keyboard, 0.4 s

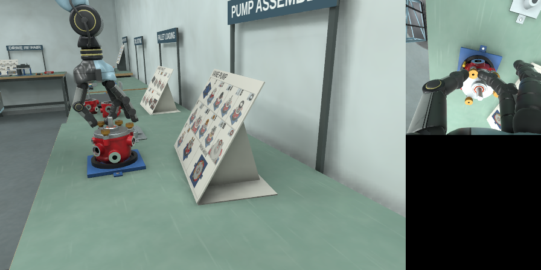R -316 204 888, 1 100 0, 87 -1 50, 18, tips 0 -22 175, 30 95 176, 0 19 178, -30 96 176. Base. Camera 338, -1 28 96, 100 2 0

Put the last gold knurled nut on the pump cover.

> a1 r8 w1 q6 thumb 0 -9 3 middle 0 15 5
